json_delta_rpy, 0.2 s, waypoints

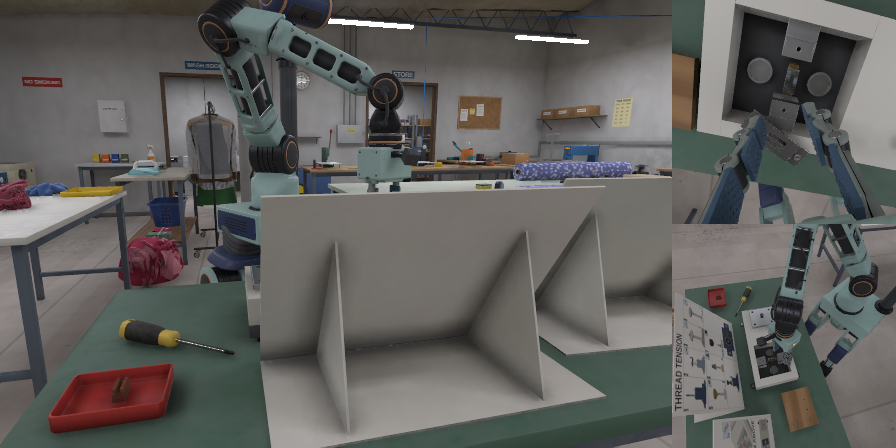R 452 -41 126, 1 0 -100, -3 -100 0, 43. Base. Camera 960 -654 318, -71 68 -20, 69 72 0

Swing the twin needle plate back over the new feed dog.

{"arm": {"position": {"x": -35.9, "y": 20.8, "z": 6.3}, "rotation": {"roll": 0.4, "pitch": 0.6, "yaw": 34.1}}, "base": {"forward": -0.4, "left": 0.2, "turn_left": 0.0}}
